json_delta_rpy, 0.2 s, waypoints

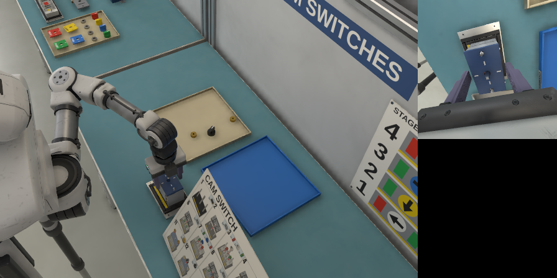R 524 52 89, 0 0 -100, 99 16 0, 66. Base. Camera 402 -658 1153, 22 60 -77, 94 -34 0

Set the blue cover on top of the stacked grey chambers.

{"arm": {"position": {"x": 0.0, "y": -0.2, "z": 0.2}, "rotation": {"roll": 0.0, "pitch": -0.1, "yaw": 0.0}, "grip": 0.64}}
